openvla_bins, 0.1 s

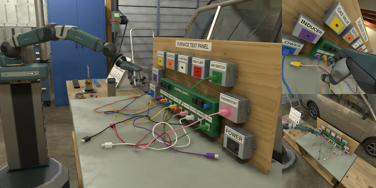R -14 -46 1276, 20 96 19, 91 -11 -41, 19, tips 15 23 124, 15 72 126, 6 43 75. Base. Camera 395, 0 -97 -24

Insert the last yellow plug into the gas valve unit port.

126 135 129 118 112 135 52 128 128 128 128 128 128 128 128 128 128 128 128
